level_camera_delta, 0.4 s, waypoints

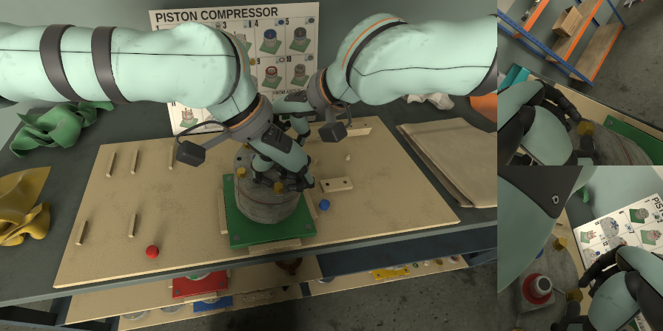R 62 299 298, 0 100 0, -76 0 65, 10, tips 14 23 90, 15 56 91, 6 37 62. L 49 300 196, 0 100 0, -98 0 22, 10, tips 14 -23 90, 15 -55 91, 6 -37 61. Base. Head -1 37. Camera 460, 0 78 63, 100 0 0

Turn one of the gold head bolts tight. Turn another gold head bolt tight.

R498501500500441500500t500500500i500500500m500500500 L499500500500441501499t500500500i499500500m500500501 B500500500
